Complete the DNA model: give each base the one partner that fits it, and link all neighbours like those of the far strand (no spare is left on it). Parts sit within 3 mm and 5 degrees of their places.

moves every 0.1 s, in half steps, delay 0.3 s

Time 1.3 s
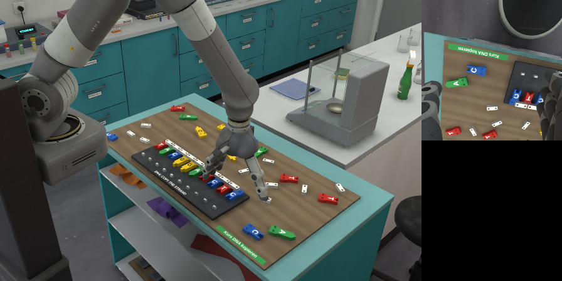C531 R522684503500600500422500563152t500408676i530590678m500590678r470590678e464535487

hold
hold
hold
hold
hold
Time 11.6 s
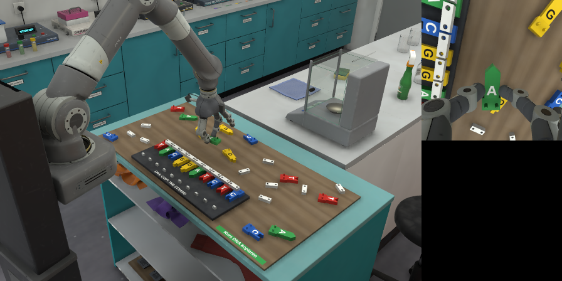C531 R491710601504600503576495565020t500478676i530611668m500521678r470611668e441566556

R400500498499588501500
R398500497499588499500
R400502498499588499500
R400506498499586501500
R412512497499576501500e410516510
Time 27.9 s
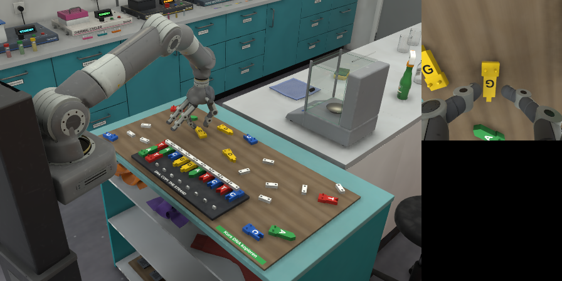C531 R489722642495600498408494462030t500472676i530625657m500525678r470624657e464602564

R499514499t500505500m500496500
R500506500m500495500
R500504500t500505500m500495500
Rt500505500m500495500
Rt500501500m500499500
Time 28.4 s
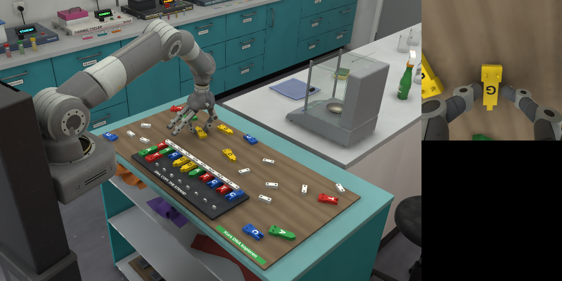C531 R489727642495600498408495462024t500475676i530625657m500523678r470624657e464605565

Rt500503499i500496503m500496498r500497503
Ri500493506r500494505
Rt500504498i500493506m500494498r500493506
R500496500t500504499i500493506
R500488500i500493505r500495504
R501472499
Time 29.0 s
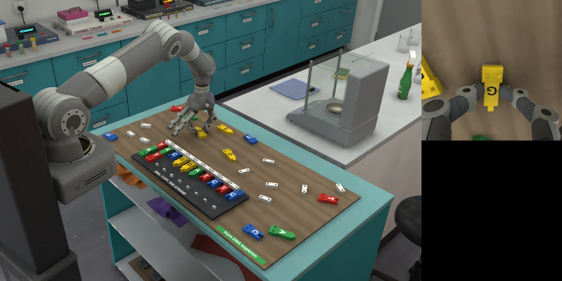C531 R489727642495600498408495462020t500477676i530619661m500521678r470620661e464605565

R500456497
R494446490500506500500i500498502r500498501
R487442477500514500500
R473450452500528500500i500498501r500498501
R459464427500544500500i500500499r500497502
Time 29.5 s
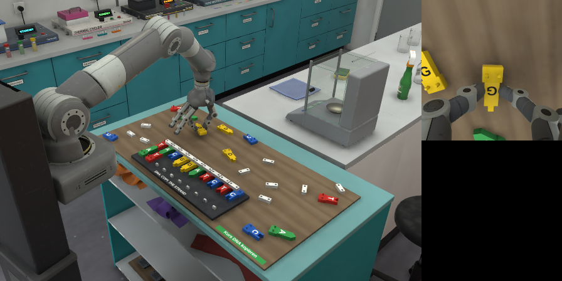C531 R488718642495600498407495464020t500477676i530613666m500521678r470615665e463598563

R448480408499556501500
R441492397499560501500i500500499
R436500388499566501500
R434502383499570501500
R434504383499568501500
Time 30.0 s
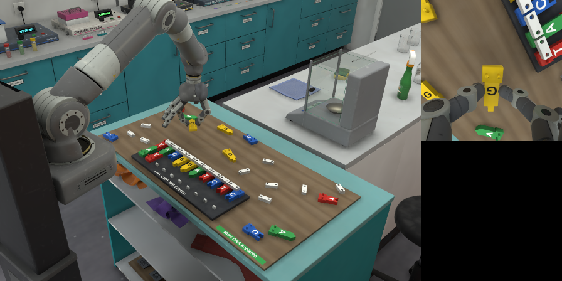C531 R478710624495600501400495500020t500477676i530612667m500521678r470611667e459574551

R433506385499566501500
R442514402497558503500
R455522422497546503500
R472528450499530501500
R487530477499514501500
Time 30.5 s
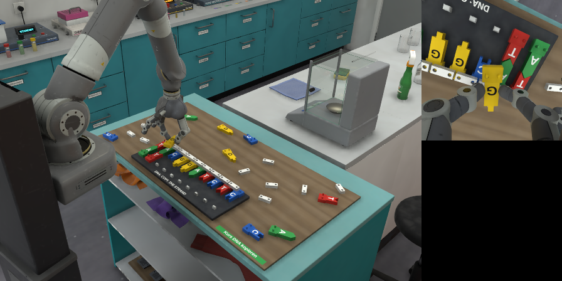C531 R459711590497600504424495564020t500477676i530610667m500521678r470611668e446556541

R495524491499504501500
R500518497
R499510499
hold
hold
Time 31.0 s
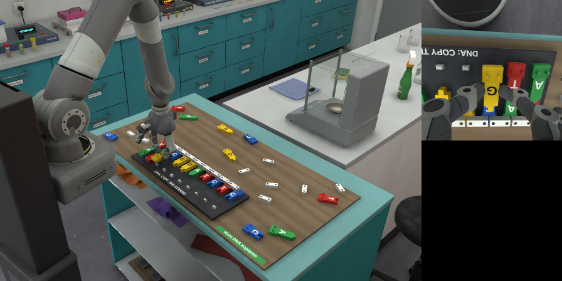C531 R455718583496600504434495575020t500477676i530610667m500521678r470611668e446558544

R501502501
R501506501
R500508500
R500508500
R501508499500502500500
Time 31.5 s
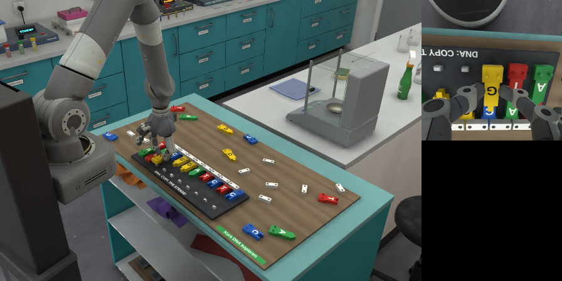C531 R455720583496600504434495575020t500477676i530610667m500521678r470611668e446559545

R501510499
R500512500
R500510500
R500508500
hold
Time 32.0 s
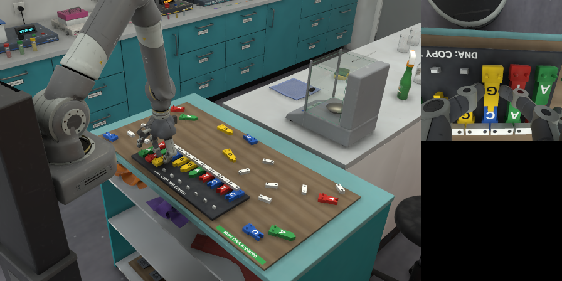C531 R455722583496600504435495575020t500477676i530610667m500521678r470611668e447561547

R500502500
hold
hold
Rt500503499i500500501m500496499
Rt500501500i500500501m500499500
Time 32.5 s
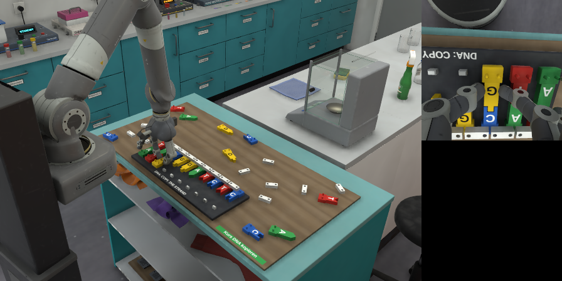C531 R455723583496600504435495575020t500477676i530611667m500521678r470611668e447562547

Rt500499500i500499500m500501500
Rt500498500i500499500m500502500
Rt500498500
hold
Rt500498500m500502500
R500496500t500498500m500503500
R500490500t500497500m500504500
R500480500i500502498m500502500r500502499
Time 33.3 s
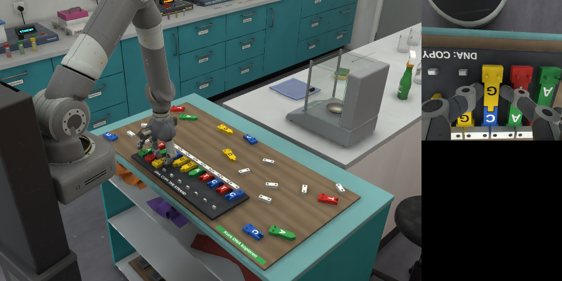C531 R455723583496600504435495575023t500475676i530610668m500522678r470611668e447562547

R499468501500498500500i500508495r500507495
R493456507500492500500i500511492r500510492
R481454514500484500500i500510493r500510492e470470481
R458462534500466500500i500506495r500507494e466480495
R436472554500448500500i500504497r500504496
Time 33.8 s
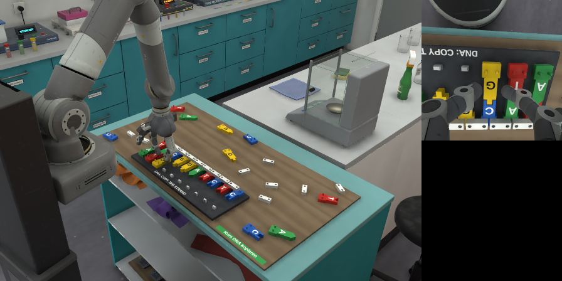C531 R454715584496600504431495572029t500473676i530618662m500525678r470618662e445557543

R418486570500432500500i500503498r500502498
R406496581500422500500
R398500584500418500500i500502499r500501499
R398500584500416500500
R398500584500416500500r500501500
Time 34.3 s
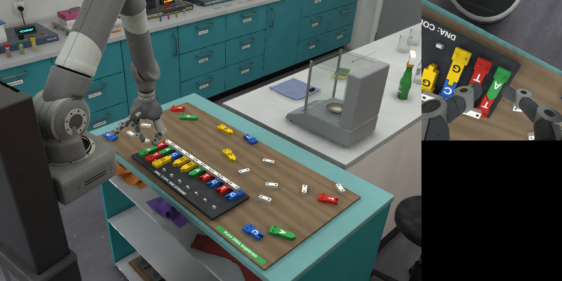C531 R433710602495600501402495521029t500472676i530624657m500525678r470624657e437556547

R400502583500416500500
R400504583501418501500
R404508579501422501500
R421518565501434501500
R439528549501450501500
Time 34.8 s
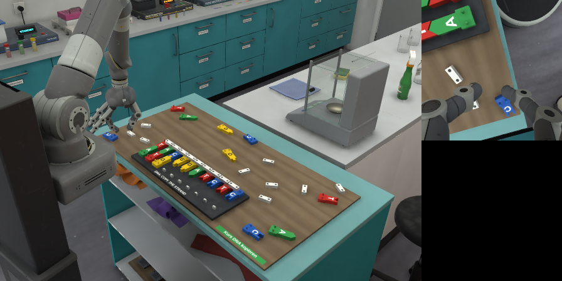C531 R408710623496600497414495450029t500472676i530625657m500525678r470625656e431568562

R463532530503470500500
R484530515501486499500
R496524504
R500516500501500501500
R501508501
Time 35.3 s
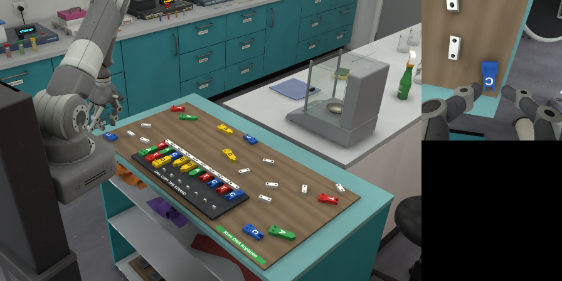C531 R393717635497600495442494419029t500472676i530625657m500525678r470625657e426580573

hold
hold
hold
R501508499
R501516499
R501524501
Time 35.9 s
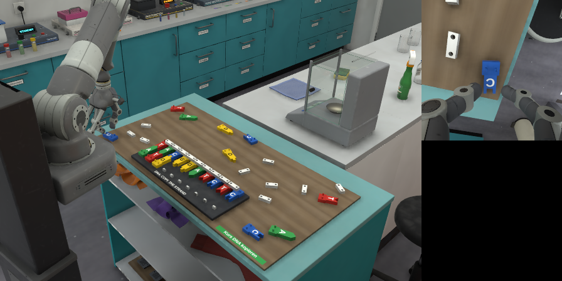C531 R393720635497600496442495419029t500472676i530625657m500525678r470625657e426582574

R501526501
R500522500
R500514500t500505500m500496500
R499508499t500506500m500495500
R499504499
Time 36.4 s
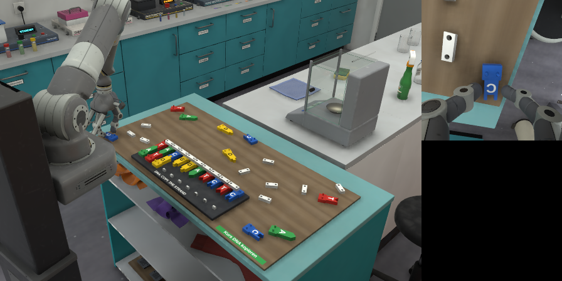C531 R393726635497600496442494419029t500472676i530625657m500525678r470625657e426586576

Rt500506500m500495500
Rt500501500m500499500
Rt500503499i500498502m500496499r500497502
Ri500495504r500495504
Rt500505498i500494505m500494498r500493506
R501496499i500495504r500493506
R500488500i500493505r500492506
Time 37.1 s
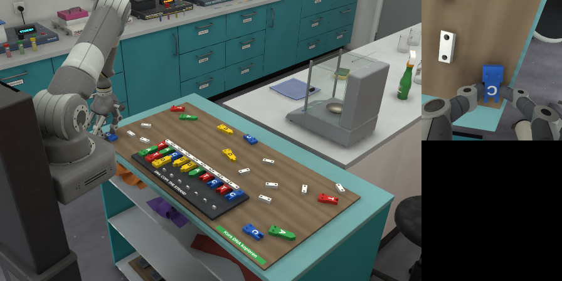C531 R393727635497600496442495419020t500477676i530624657m500521678r470623658e426586577

R500472500i500493505r500495504
R501458499500502500500
R510446494500506500500i500496503r500497502
R519442483500514500500i500497502r500498501
R539450466500530500500
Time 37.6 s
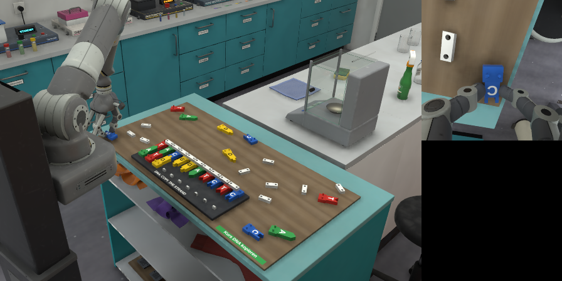C531 R393721635497600496441495419019t500478676i530614666m500521678r470614666e426582574

R560466447500544500500r500499500
R581482431499556501500e523446450
R591494422499566501500e524450449
R596500418499570499500
R596500415497570500500
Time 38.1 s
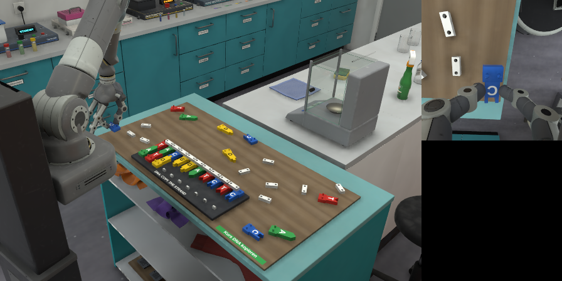C531 R406710624495600498418495443019t500478676i530611668m500521678r470611667e431568562

R596500415499570501500
R596500415500570500500
R596500415499570499500
R594500417497570500500
R594504419499568501500
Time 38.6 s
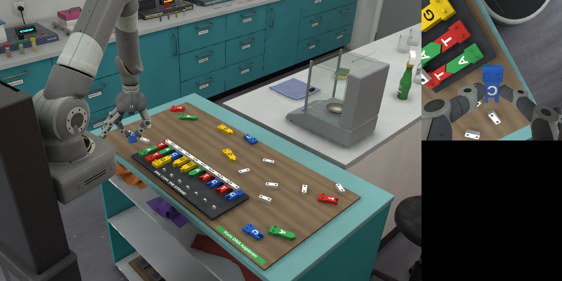C531 R433710600495600501400494508019t500478676i530610668m500521678r470610667e439557548

R591508422499566499500
R575516434499556499500
R554524449499542499500
R534528470499524499500
R518526487500510500500
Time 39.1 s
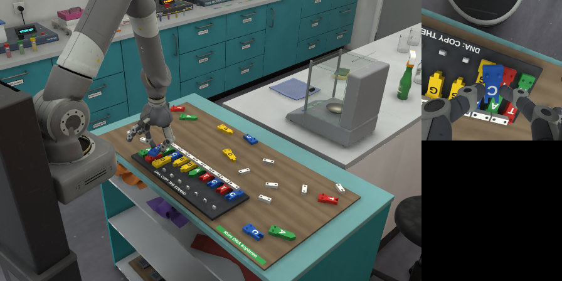C531 R456711581496600504422495562019t500478676i530610668m500521678r470610667e446553537

R506522495500504500500
R501514499
R500506500
hold
hold
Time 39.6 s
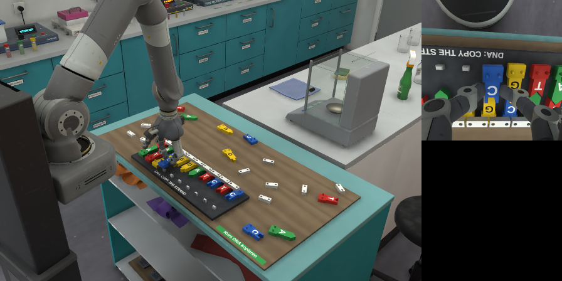C531 R463718575496600504434495575019t500478676i530610668m500521678r470610667e451557538

R500502500503502500500
R501506499
R501508499501502501500
R503508500
R501508501
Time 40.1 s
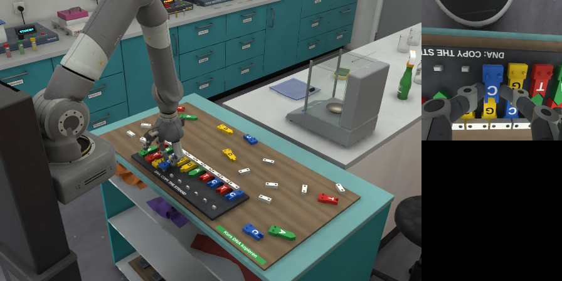C531 R463719574496600505434494575019t500478676i530610668m500521678r470610667e452558538

R500510500
R499512499
R500510500
R500508500
hold
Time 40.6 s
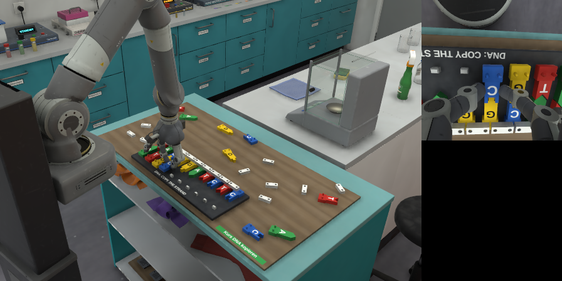C531 R463722574496600505435493575019t500478676i530610668m500521678r470610667e454560540

R500502500
hold
hold
Rt500502500m500495499
Rt500501500m500498500
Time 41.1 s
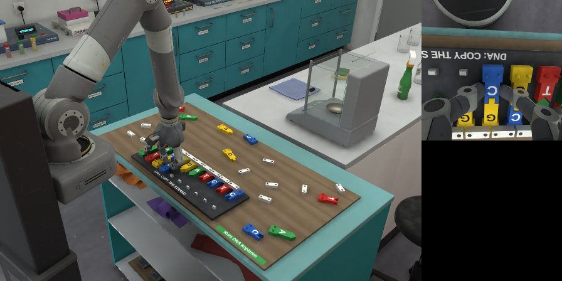C531 R463723575496600505435493575021t500477676i530610668m500522679r470610667e454561541

Rt500499500m500501500
Rt500498500m500502500
Rt500498500m500503500
Rm500502500
hold
Rt500499500
Rt500498500m500502500
R500496500t500497500
R500490500t500496500m500503500
R499478499t500498500i500503498m500501500r500503498
R500468497t500498500i500508494r500508494
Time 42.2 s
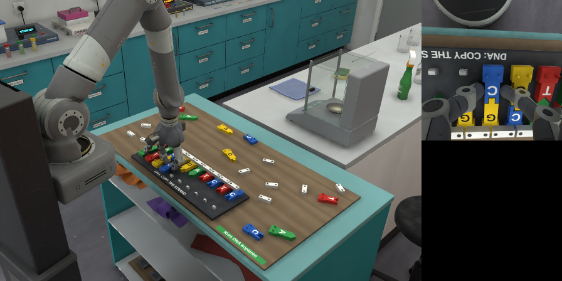C531 R463723575496600505435493575026t500475676i530610668m500525678r470610667e454561540

R508460491500504500500i500511492r500510493
R518456481500510500500i500510492r500509494
R535462461500522500500i500507495r500507495
R552472438499534501500i500504497r500504497
R570486419499544501500i500502498r500502498
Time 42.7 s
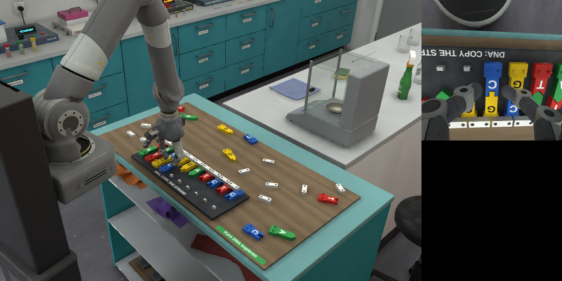C531 R464715573496600506437493577030t500472676i530619662m500526678r470619662e451554533

R581496407500550500500e523494450
R584502402500552500500e526500451
R585500400500552500500r500503497
R585500400497552500500i500503497
R585500400497552500500i500503497
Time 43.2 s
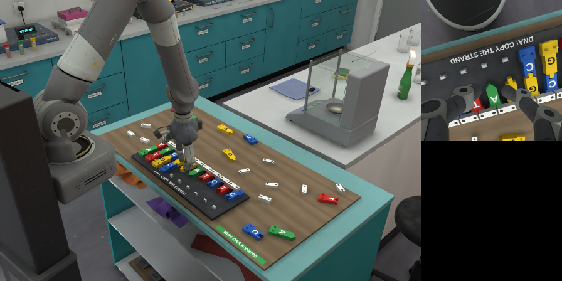C531 R484710550499600507475493597031t500472676i530620661m500526678r470622659e456551518

R585500403499552499500i500503497
R584500402500552500500i500506495
R584500402499552501500i500507494
R585502400497552500500
R582504406499552499500
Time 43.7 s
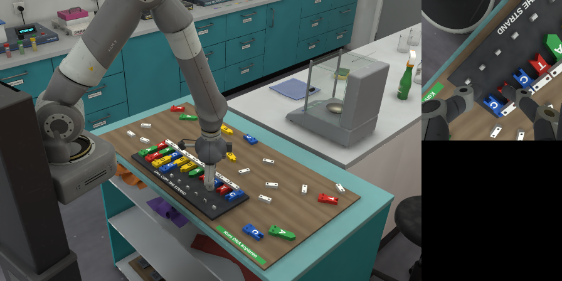C531 R506710525501600506521494598031t500472676i530618663m500526678r470622659e464553504

R579508409499550499500
R567518422499542499500
R552528441499532499500
R530532465499518499500
R512530484500508500500
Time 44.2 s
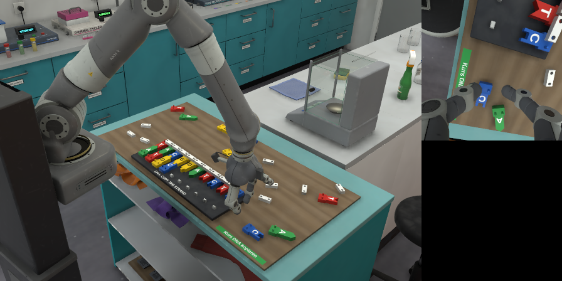C531 R528711499503600504564495576031t500472676i530625657m500526678r470622659e473561496

R503524495
R501516501
R500508503
R500502500499500499500
hold
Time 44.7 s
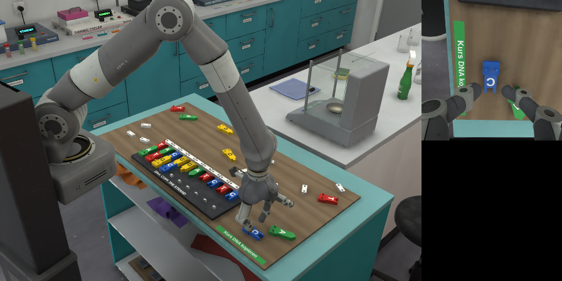C531 R534719492503600504574495567031t500472676i530625657m500526678r470622659e479567494

hold
R499508501
R496516501
R497522500
R500526500
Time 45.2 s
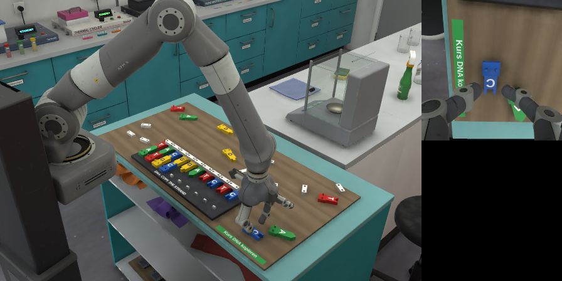C531 R535720492504600503574495567031t500472676i530625657m500526678r470622659e480568494

R500522500
R500514500t500505500m500495500r500502498
R499508499t500506500m500494500
R499504499t500506500m500494500
R500502500t500506500m500494500r500503497
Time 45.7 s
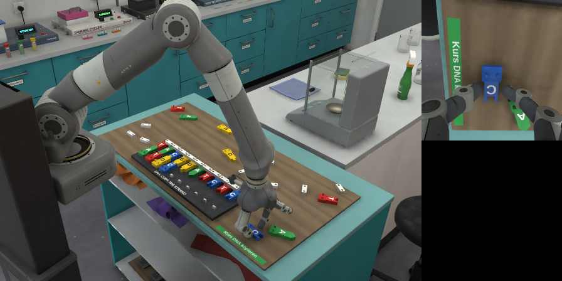C531 R534726492504600503574495567031t500472676i530625657m500526678r470622659e483571494

Rt500502499m500497499
Rt500504498i500497502m500495498r500501499
Ri500495504r500499501
Rt500505498i500495505m500494498r500498502
R500496500t500505499i500492506r500498502
R500488500
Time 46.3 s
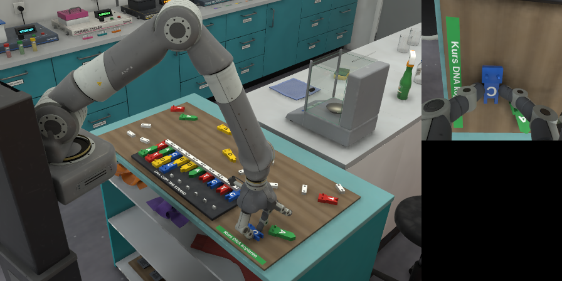C531 R534727492504600503574495567020t500477676i530622659m500520678r470620661e483572494

R500472500i500493505r500498501
R497458503
R491446508500494500500e468462512
R483442520500488500500i500498502r500503498
R463452543500476500500
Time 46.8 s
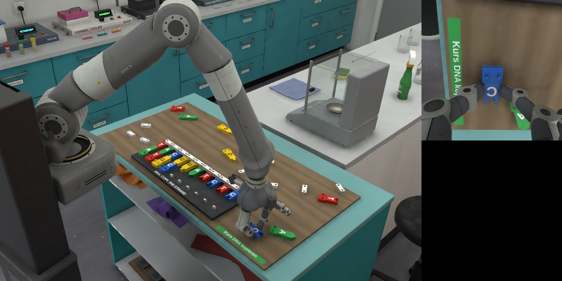C531 R534721492504600503574495567020t500477676i530613666m500520678r470614666e480568494

R445466565500462500500
R430482584499450501500i500500499
R418494597500442503500
R413500601501440501500
R413500601500440500500i500500501
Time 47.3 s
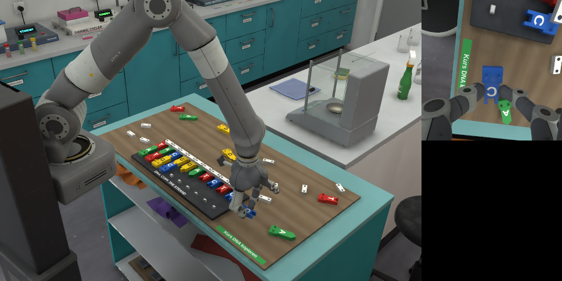C531 R524710503504600504556494583020t500477676i530611668m500520678r470616665e469556500

R412500602500438500500
R411500605500438503500
R413500604501440501500i500503498
R413500601500440500500i500505496
R413502598500440500500
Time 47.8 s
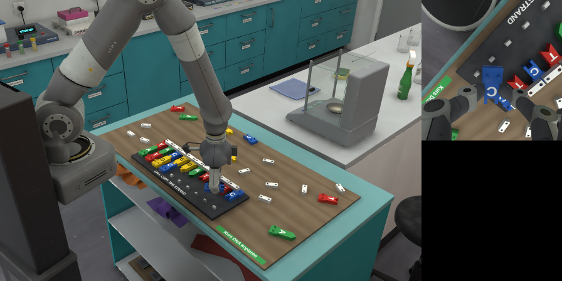C531 R497710534500600505494495600020t500477676i530612668m500520678r470616664e460552511

R418508597501444501500
R431518582501452501500
R448524562501464501500
R468526536501478501500
R486526518500490500500
